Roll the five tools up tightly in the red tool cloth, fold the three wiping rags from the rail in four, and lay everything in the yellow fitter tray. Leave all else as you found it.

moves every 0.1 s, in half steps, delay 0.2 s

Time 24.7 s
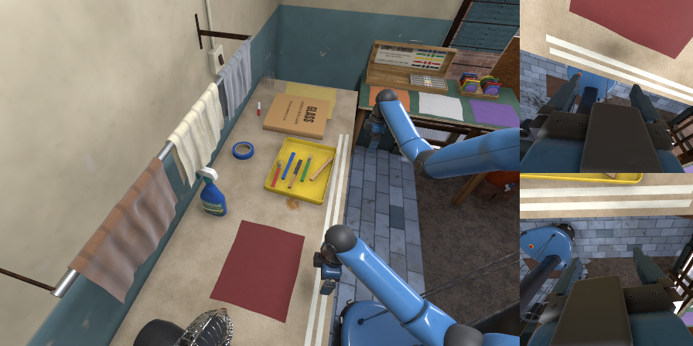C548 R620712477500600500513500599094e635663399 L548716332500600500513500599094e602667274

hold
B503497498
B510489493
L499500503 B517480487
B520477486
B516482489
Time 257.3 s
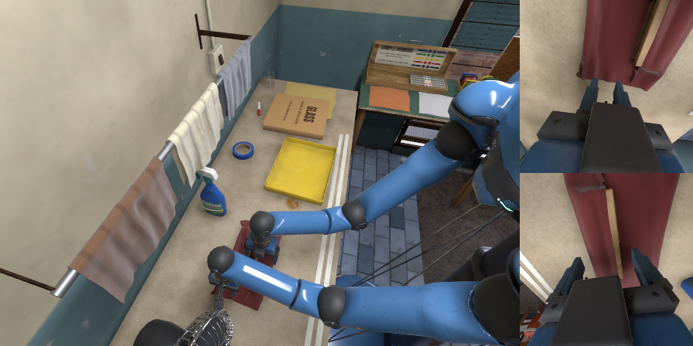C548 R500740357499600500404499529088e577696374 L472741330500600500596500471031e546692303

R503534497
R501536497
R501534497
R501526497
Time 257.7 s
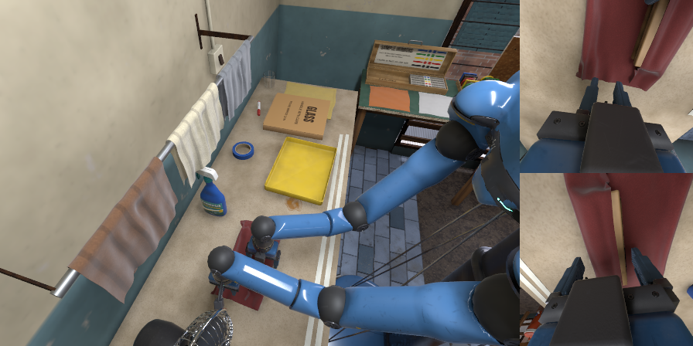C548 R501746356500600500404500529088e578697374 L472741330500600500596500471031e546692303

R501518497
R500510500
hold
hold
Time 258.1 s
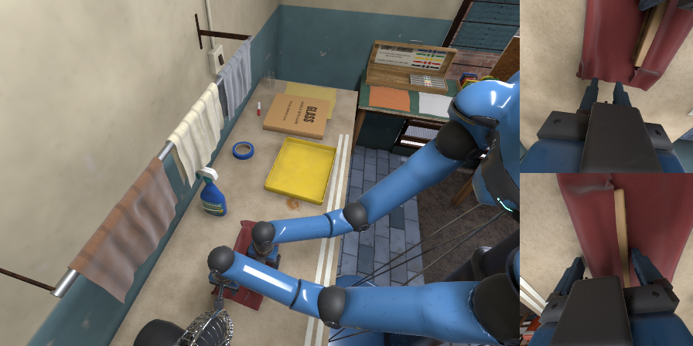C548 R501752355500600500404500529088e579697374 L472741330500600500596500471031e546692303

hold
R500498500500500500494
R497498499500500500488
R496498499
R496498501500500500483
hold
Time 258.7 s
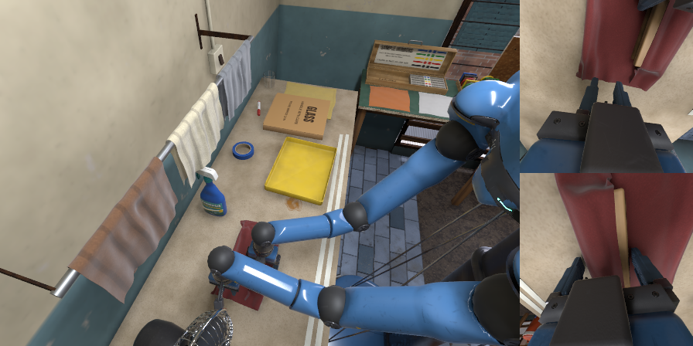C548 R500752356500600500404500529080e578697373 L472741330500600500596500471031e546692303

R498500501500500500495
R496500501
R496498501500500500494
hold
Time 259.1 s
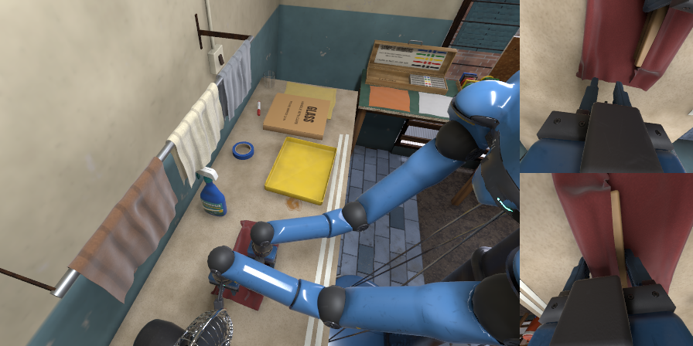C548 R500752356500600500404500529066e578697373 L472741330500600500596500471031e546692303

R498500501500500500495
R496500501
R496498501500500500494
R496498501
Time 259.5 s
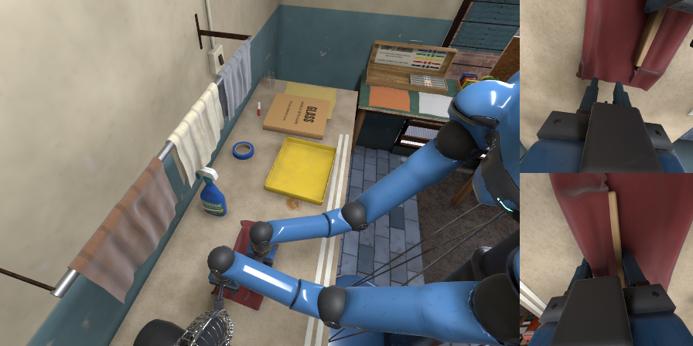C548 R499752356500600500404500529055e577696373 L472741330500600500596500471031e546692303

hold
hold
R500500500
hold
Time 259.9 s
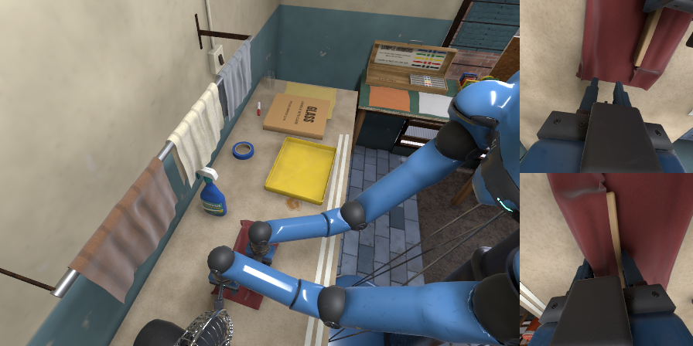C548 R498752356500600500404500529050e576696374 L472741330500600500596500471031e546692303

hold
R500498500500500500503
hold
R500500500500500500506
hold
R500496500
R500492500
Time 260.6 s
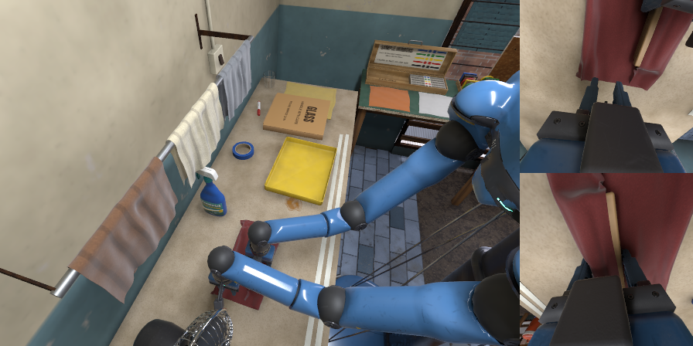C548 R498752356500600500404500529056e576695373 L472741330500600500596500471031e546692303

R500490500
R500490500
R500488500
R502488499
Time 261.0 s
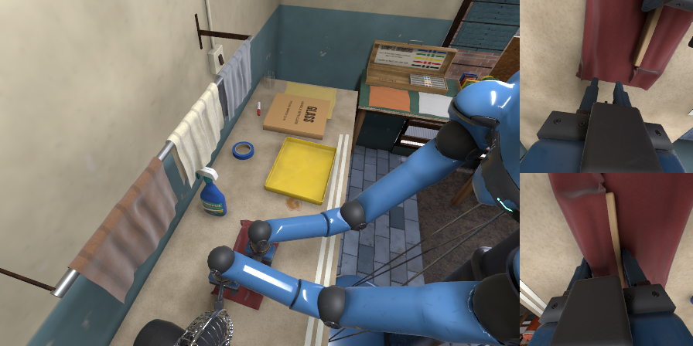C548 R498750356500600500404500529056e576695373 L472741330500600500596500471031e546692303

R502492499
R500496500
R500498500
hold
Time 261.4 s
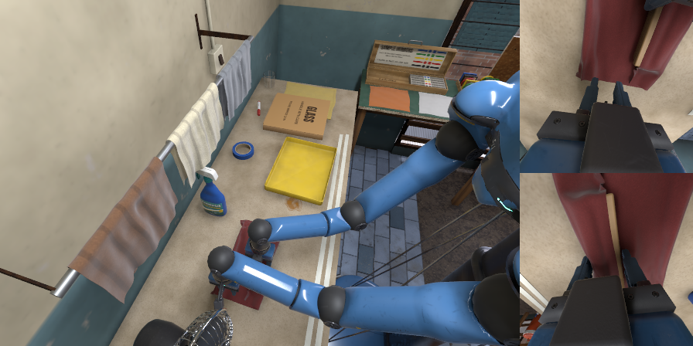C548 R498748356500600500404500529056e576695373 L472741330500600500596500471031e546692303

hold
R500500500500500500496
hold
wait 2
R500498500500500500497
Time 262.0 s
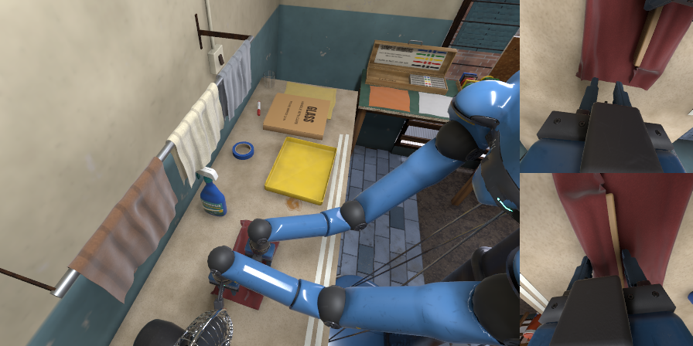C548 R498748356500600500404500529052e576695373 L472741330500600500596500471031e546692303

R500498500500500500492
hold
hold
R502502499500500500494
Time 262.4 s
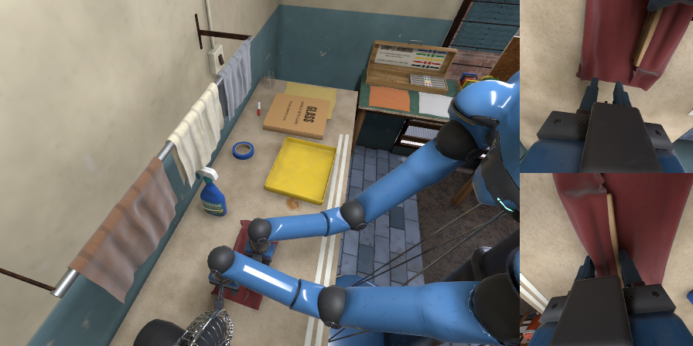C548 R498747356500600500404500529046e576695373 L472741330500600500596500471031e546692303

hold
hold
hold
hold
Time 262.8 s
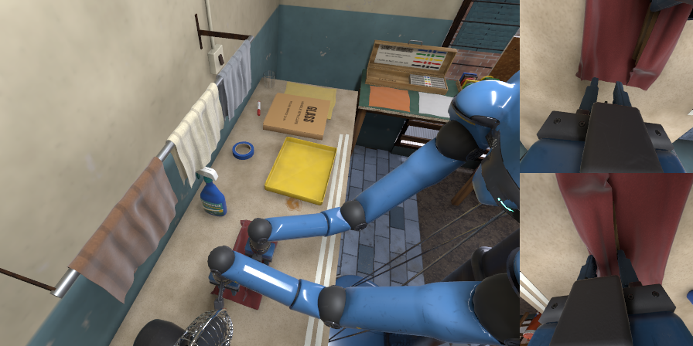C548 R498748356500600500404500529040e576695373 L472741330500600500596500471031e546692303

R502500499500500500496
hold
hold
hold
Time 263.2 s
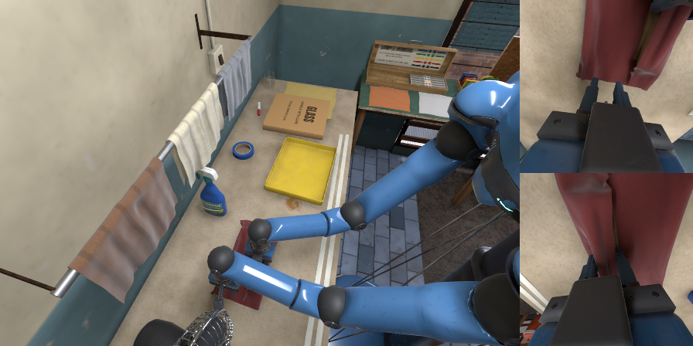C548 R498748356500600500404500529036e576695373 L472741330500600500596500471031e546692303

R500498500500500500496
hold
hold
hold
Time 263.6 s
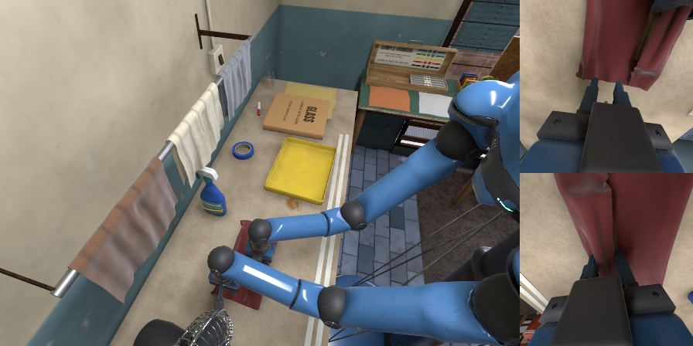C548 R498748356500600500404500529034e576695373 L472741330500600500596500471031e546692303

hold
hold
hold
hold
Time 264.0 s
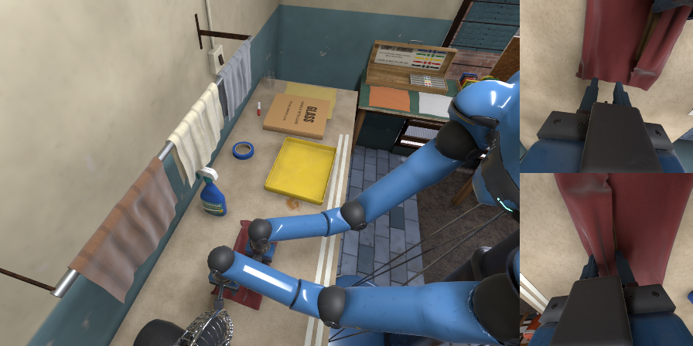C548 R498748356500600500404500529034e576695373 L472741330500600500596500471031e546692303

R500500500500500500505
hold
R500498500
hold
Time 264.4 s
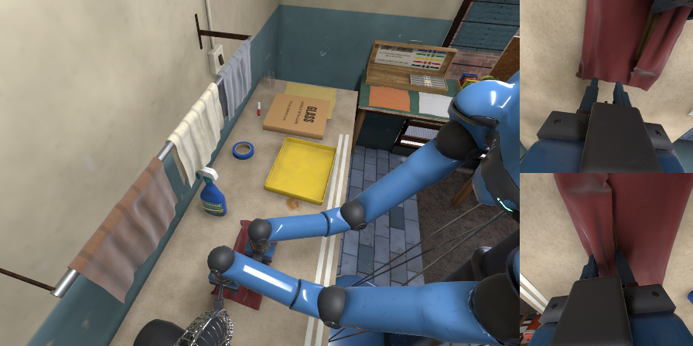C548 R498748356500600500404500529034e576695373 L472741330500600500596500471031e546692303

hold
hold
R500498500500500500507
hold
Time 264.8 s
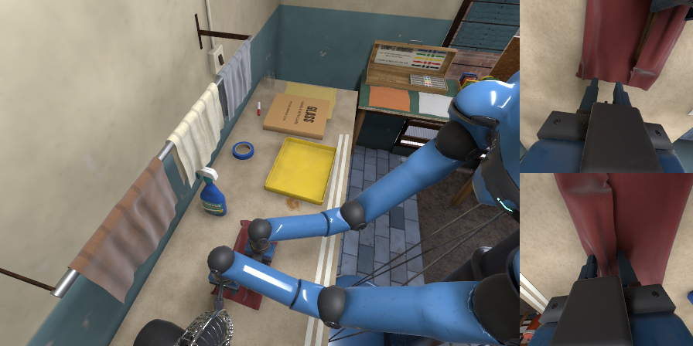C548 R498748356500600500404500529039e576695373 L472741330500600500596500471031e546692303

hold
hold
R502494499
R503488501
R503482501
